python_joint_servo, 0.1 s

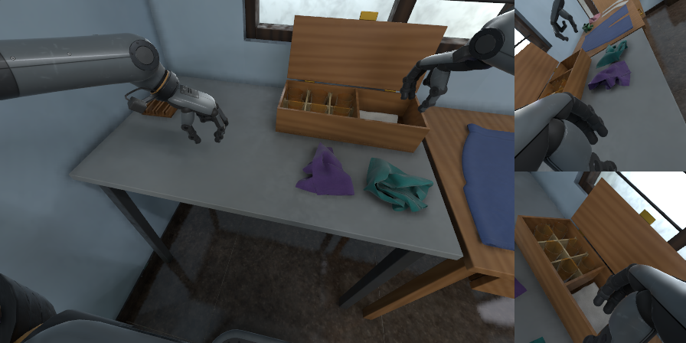R joints 78 73 -66 91 88 -58 17, 694 -265 206, 1 0 -100, 93 36 1, 40, tips 16 19 123, 26 75 124, 6 75 125, -13 40 67. L joints 88 93 -86 116 125 -48 -36, 536 228 136, 1 -2 -100, -41 91 -2, 33, tips 17 -22 123, 26 -71 125, 6 -72 125, -13 -41 67. Torso joints 537. Base. Head 12 49. Camera 127 16 509, 65 13 -75, 20 -98 0
right.servo_j([1.365, 1.278, -1.152, 1.592, 1.529, -1.019, 0.298])
right.gripper.move(0.040)
right.move_thumb(0.016, 0.019, 0.123)
right.move_index(0.026, 0.075, 0.124)
right.move_middle(0.006, 0.075, 0.125)
right.move_ring(-0.013, 0.040, 0.067)
left.servo_j([1.533, 1.619, -1.502, 2.017, 2.184, -0.830, -0.633])
left.gripper.move(0.033)
left.move_thumb(0.017, -0.022, 0.123)
left.move_index(0.026, -0.071, 0.125)
left.move_middle(0.006, -0.072, 0.125)
left.move_ring(-0.013, -0.041, 0.067)
torso.move(0.537)
base.move(0.000, 0.000, 0.000)
head.move(0.202, 0.851)

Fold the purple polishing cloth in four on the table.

right.servo_j([1.350, 1.312, -1.131, 1.625, 1.573, -1.018, 0.243])
right.move_thumb(0.017, 0.019, 0.123)
right.move_middle(0.006, 0.075, 0.124)
right.move_ring(-0.013, 0.041, 0.067)
left.servo_j([1.542, 1.567, -1.513, 2.090, 2.067, -0.749, -0.455])
left.move_middle(0.006, -0.071, 0.125)
head.move(0.203, 0.848)
